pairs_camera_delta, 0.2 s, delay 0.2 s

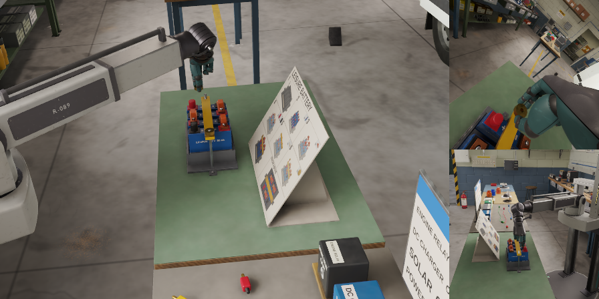R -85 -208 1770, 5 84 53, -12 -53 84, 21, tips 14 29 122, 24 65 123, 6 65 123, -8 28 64, -17 30 57. Base. Camera 949, -5 -84 -54

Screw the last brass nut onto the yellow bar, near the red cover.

position x=+13 y=+4 z=+19 rotation rx=-0.1 ry=+1.3 rz=+0.8 grip=-14 thumb thumb_x=+2 thumb_y=+12 thumb_z=-3 index index_x=-1 index_y=-8 index_z=-1 middle middle_x=+0 middle_y=-4 middle_z=-1 ring ring_x=+0 ring_y=+0 ring_z=-1 little little_x=+1 little_y=+0 little_z=+1
